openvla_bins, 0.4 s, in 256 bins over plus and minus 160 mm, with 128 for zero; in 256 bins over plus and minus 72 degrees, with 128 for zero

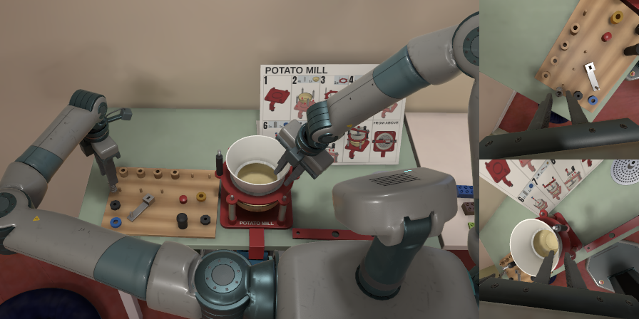R 110 38 1206, -24 44 86, 66 73 -19, 26. L -358 44 1340, -1 65 76, 63 60 -50, 34. Base. Camera 1131, 1 -65 -76

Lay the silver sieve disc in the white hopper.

181 129 132 125 130 125 52 128 128 128 128 128 128 69 128 128 128
